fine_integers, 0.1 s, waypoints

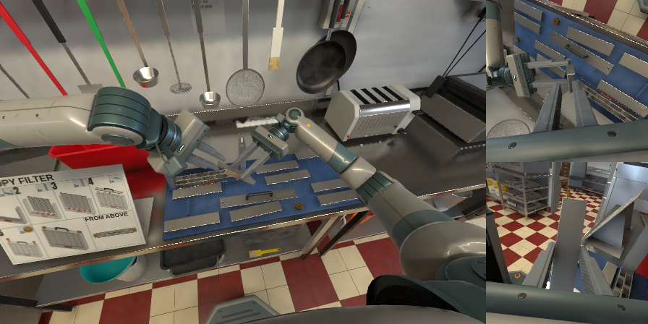R 515 -80 219, -46 83 -32, 88 48 -1, 41. L 479 -16 322, 28 -50 -82, -41 71 -57, 20. Base. Head -12 49. Camera 133 -16 710, 64 -13 -75, -20 -98 0
51497,-7991,21853,-10025,-16882,-7085,4146,47855,-1609,32245,-7371,27646,-8706,1964,0,0,0,-2016,8509

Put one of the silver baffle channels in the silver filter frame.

51517,-8056,21884,-9866,-16798,-7108,3153,47810,-1612,32265,-7309,27673,-8668,1964,-5,62,4,-1994,8506
